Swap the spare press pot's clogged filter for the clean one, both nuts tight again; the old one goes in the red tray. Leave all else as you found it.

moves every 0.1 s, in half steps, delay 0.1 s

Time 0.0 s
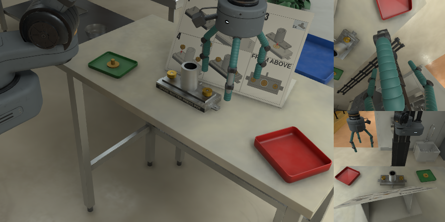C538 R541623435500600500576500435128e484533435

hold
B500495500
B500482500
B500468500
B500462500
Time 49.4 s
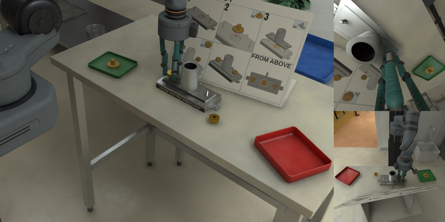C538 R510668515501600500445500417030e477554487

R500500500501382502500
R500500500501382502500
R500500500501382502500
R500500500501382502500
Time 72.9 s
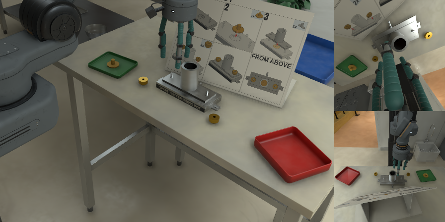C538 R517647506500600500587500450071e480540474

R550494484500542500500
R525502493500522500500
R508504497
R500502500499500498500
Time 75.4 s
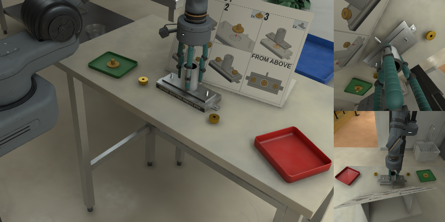C538 R524665504500600500575500434055e489551477

R503500501500500500490
R503500501500500500490
hold
hold
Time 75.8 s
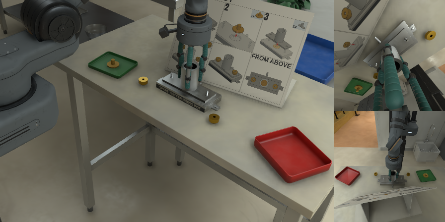C538 R524665504500600500575500434054e489551477

R503488501
R503476501
R501460502
R497448497
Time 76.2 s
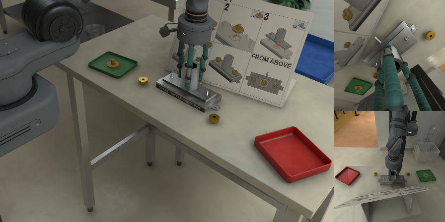C538 R524663504499600499575500434054e488550476

R486446486
R474458469
R460476453
R449488442
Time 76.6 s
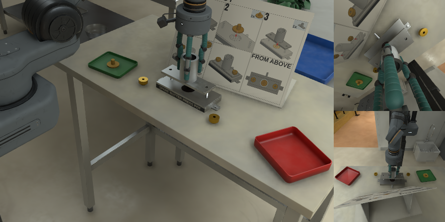C538 R521655500500600500575500434054e483541472

R446492438
R452492443
R464494460
R477494476
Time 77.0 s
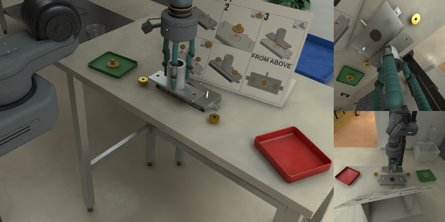C538 R510655487501600500575500434054e478535466

R490494491
hold
R499492498
hold
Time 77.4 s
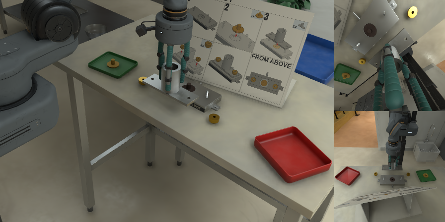C538 R509655486500600500575500434054e478534466

hold
hold
R497492499
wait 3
R497504499
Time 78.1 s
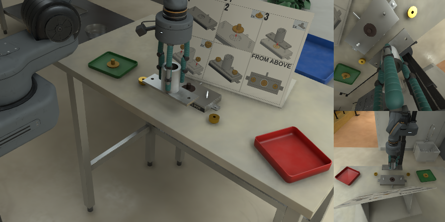C538 R508655485500600500575500434054e478534466

R497520499
R497540497
R499550498
R499546498
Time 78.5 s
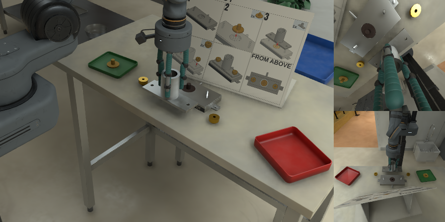C538 R508664485500600500575500434054e483539469

R500532500
R500514500
R497502499
R499496498
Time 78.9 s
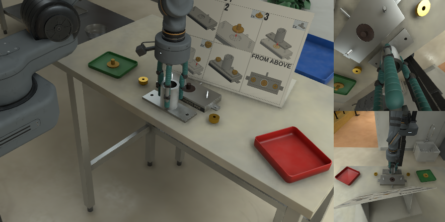C538 R508670485500600500575500434054e486543471

hold
hold
R499502498500498500516
hold
hold
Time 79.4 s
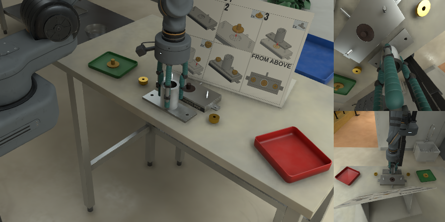C538 R508671485500600500576500435059e486544471

hold
hold
hold
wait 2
R498490501
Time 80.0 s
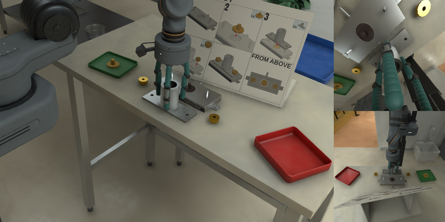C538 R508671485500600500576500435071e486544471

R498476501
R500454500
R502436499e461462480
R506430504
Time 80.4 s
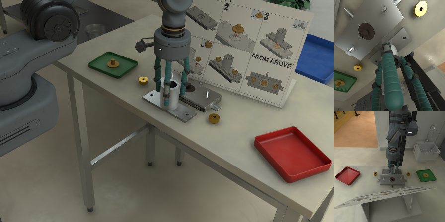C538 R508663485500600500576500435071e481538468

R511438513500502500500
R525454529
R539474545500500500460
R551494560500500500460
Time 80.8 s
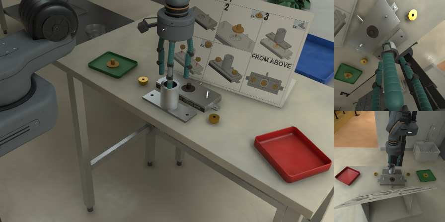C538 R512651489500600500575500434070e478536468

R553510564500500500460
R545528554500500500462
R533540539
R520536520
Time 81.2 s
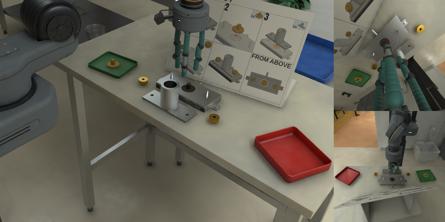C538 R522655502499600499575500434041e485546475

R507528508
R503516501
R500506500
hold
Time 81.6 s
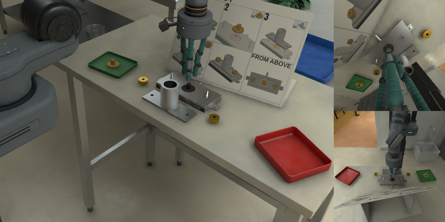C538 R524660503500600500575500434024e487548476

hold
R500500500
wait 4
R501500502
hold
hold
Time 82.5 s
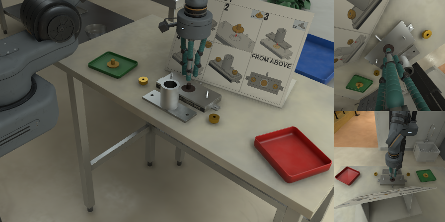C538 R524660504500600500575500434024e487548476

hold
R500510500
R500522500
R500542500
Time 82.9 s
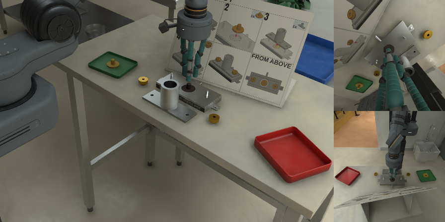C538 R524662504500600500575500434024e488550477

R503552501
R500540500
R500520500
hold
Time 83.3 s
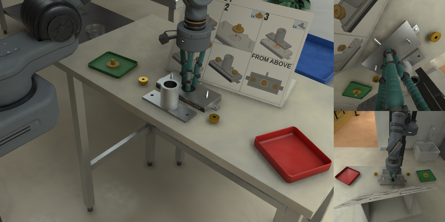C538 R524671504500600500575500434024e490555478

hold
hold
R500500500500500500476
R500500500
hold
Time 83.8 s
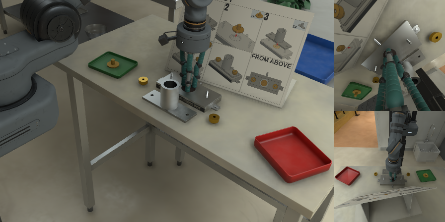C538 R524671504500600500575500434021e490555478

hold
hold
hold
hold
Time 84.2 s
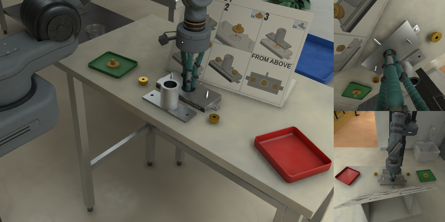C538 R524671504500600500575500434013e490555478

hold
hold
hold
R500486500
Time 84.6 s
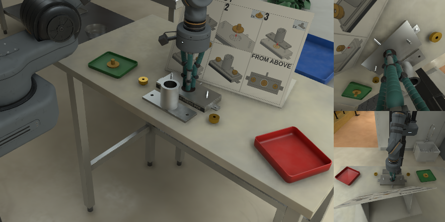C538 R524671504500600500575500434012e490555478

R503472497
R510456486
R522446473
R540452452
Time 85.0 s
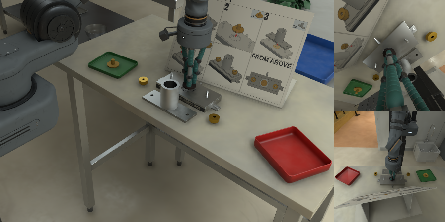C538 R525664502501600500576500434012e489549475

R553468434
R565488422
R574498414
R574504410
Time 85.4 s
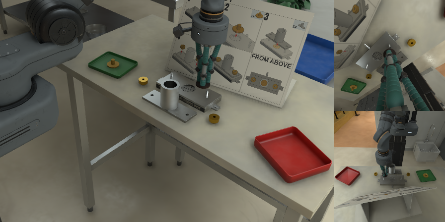C538 R538658487500600500575500434012e497549463

R574506410
R574506410
R577506411501500497500
R577506411
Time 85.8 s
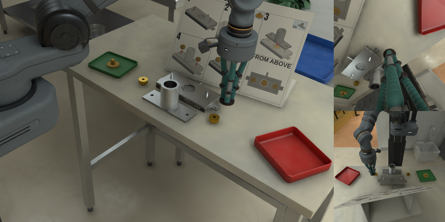C538 R554659468500600500575500434012e508554450

R576506409
R575506412499500498500
R575506412
R572506415
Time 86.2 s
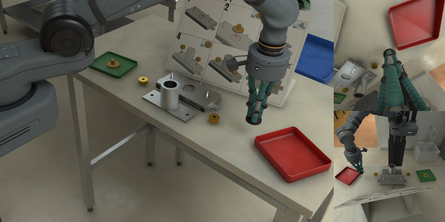C538 R570660448500600500576500435012e518563436

R567506421
R551504441
R532502465
R516500486
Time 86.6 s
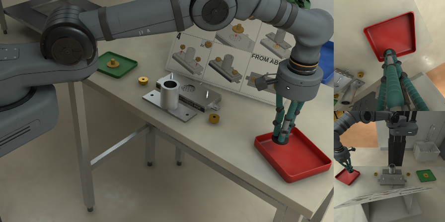C538 R582662433500600500576500434012e525576426

hold
hold
hold
R500516500
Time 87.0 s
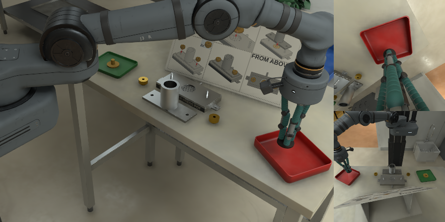C538 R584662432501600500576499434012e525577426

R500534500
R502550499
R503554501
R503540501
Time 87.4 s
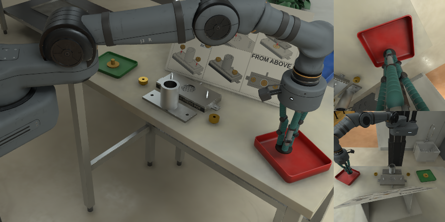C538 R583670432501600500575500434012e526583426

R500520500
hold
hold
hold
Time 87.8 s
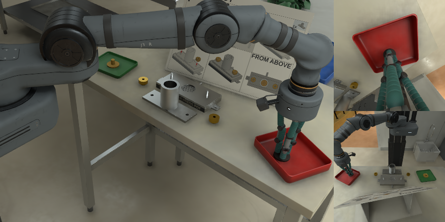C538 R583674432501600500576499435012e526584426

R500502500500500500512
hold
hold
hold
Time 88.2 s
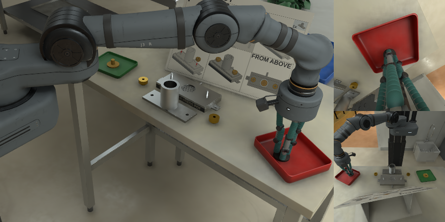C538 R583674432501600500576499435024e526584426

hold
hold
R500482500
R501464502
R494442506
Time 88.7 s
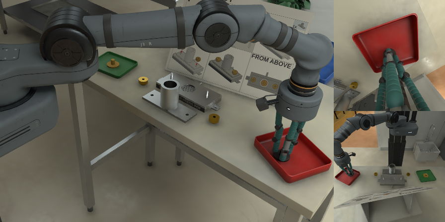C538 R584671432501600500576499434024e526581426

R481430513
R461434533
R440450553
R423470570
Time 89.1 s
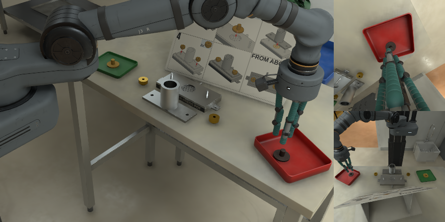C538 R578658437502600501576499435024e520563431

R413482578
R409492579
R407496578
R405498580e440460564
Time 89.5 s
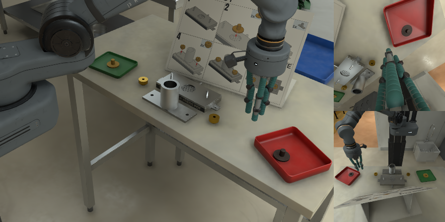C538 R560655454502600501575499434024e507549444

R408496582
R408496582
R409496579
R411496578
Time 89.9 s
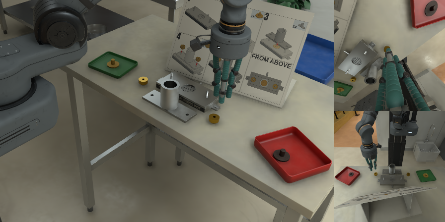C538 R540654471502600500576499434024e494542457

R410496581
R408498582
R407498580
R409496579
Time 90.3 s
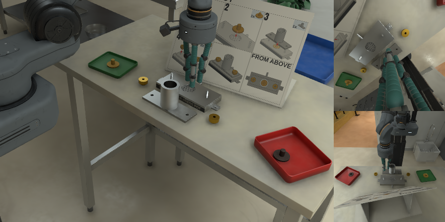C538 R520653489502600500575499434024e481538468

R410496581
R410496581
R408496582499500503500
R409496579
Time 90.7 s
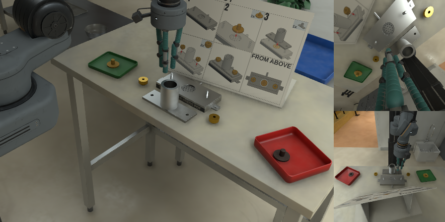C538 R500652506501600500575499434024e467536479

R412498580
R412498580
R410498581
R411500578
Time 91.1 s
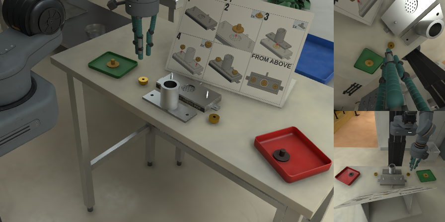C538 R481652524501600499575499434024e455538489

R415508577
R424524567
R441538555
R463546534
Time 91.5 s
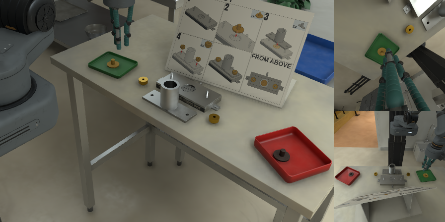C538 R463655539500600499575499434024e445543499

R483546517
R496530506
R499512503
R500504500
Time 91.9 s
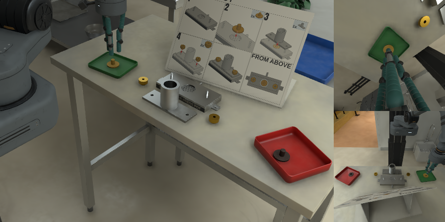C538 R459663542500600499575499434024e444548503

hold
hold
hold
hold
R497510499
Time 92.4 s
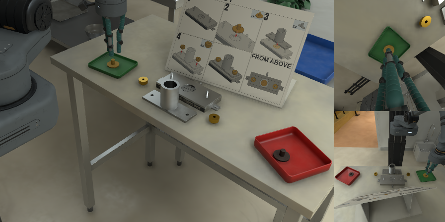C538 R459663542500600500575500434025e444548503

R496524499
R496540499
R498550501
R500538500
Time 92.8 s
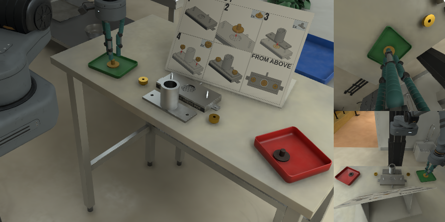C538 R458670542500600500575500434024e445552506

R502518499
R502504499
hold
R500500500500500500476
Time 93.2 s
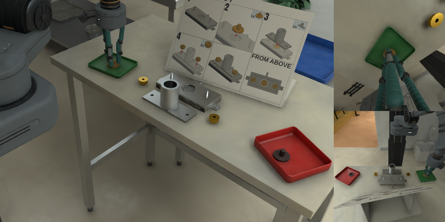C538 R459674542500600500575500434024e445554507

hold
hold
hold
hold
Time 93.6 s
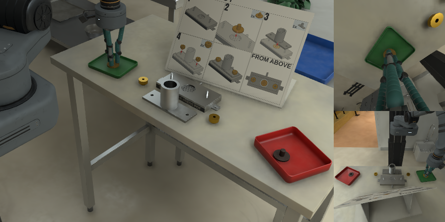C538 R458674542500600500575500434013e445554507

hold
hold
hold
hold
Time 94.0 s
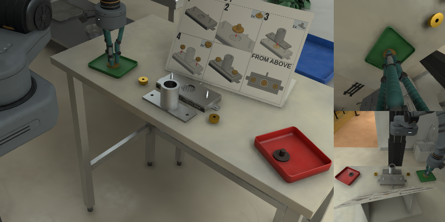C538 R458674542500600500575500434012e445554507

hold
R502488499
R509476495
R531470480
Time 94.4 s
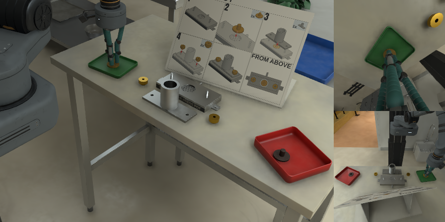C538 R459672542500600500575500434012e445552506

R557470465
R583474452
R594478443
R598480442
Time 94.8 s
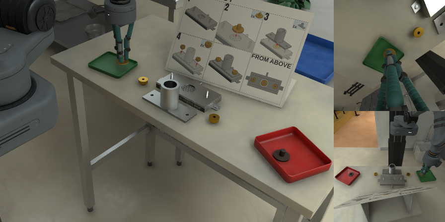C538 R473666534500600500575500434012e456547498

R598480442500500500500
R598480442
R598480442
R600480441
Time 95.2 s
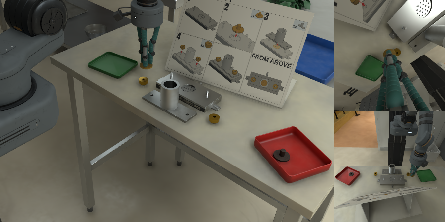C538 R494661521500600500576500435012e470545488

R598482442
R594482443
R589486447
R570496458
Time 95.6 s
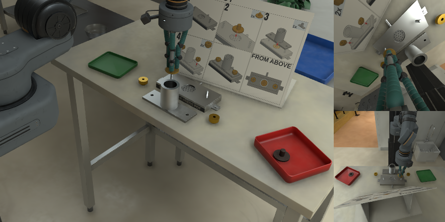C538 R515657509500600500575500434012e482546478

R548506472
R523508488
hold
R500502500
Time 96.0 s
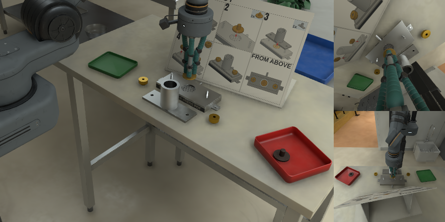C538 R524658504500600500576500434012e487547476

hold
hold
hold
hold
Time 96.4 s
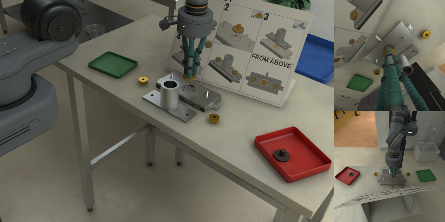C538 R524659504500600500575500434012e487548476

R500510500
R500524500
R500538500
R498546501
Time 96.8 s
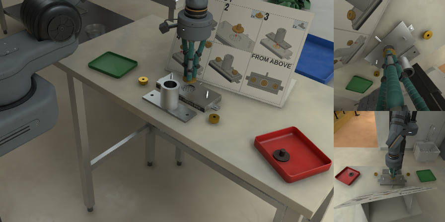C538 R524663504500600500575500434012e488550477

R500538500
R500524500
R500516500
R500512500
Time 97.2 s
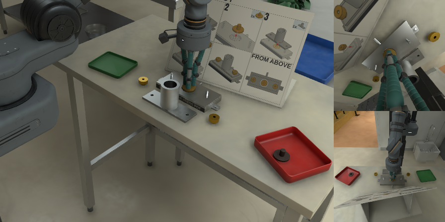C538 R524670503500600500575500434012e490554478

R500506500
hold
hold
R500502500500500500512
